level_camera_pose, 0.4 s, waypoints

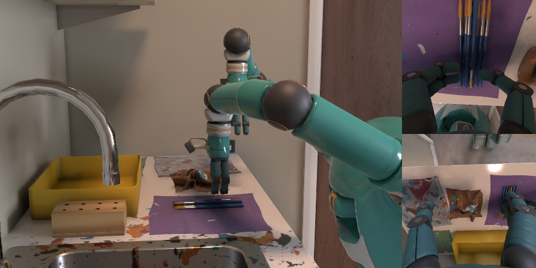R 100 236 1387, 1 100 0, 11 0 -99, 126, tips 0 -75 146, 12 74 147, -12 74 147. L 37 374 1201, -3 100 0, -11 0 99, 30, tips 0 24 129, 12 -23 130, -12 -23 131. Base. Camera 412, 0 18 98, 100 1 0
R525559597501600500511500401126t500500500i500500500m500500500 L509593550497600500489500599030t500500500i500500500m500500500 B500500500

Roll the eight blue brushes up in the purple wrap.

L508587550497600500489500599030
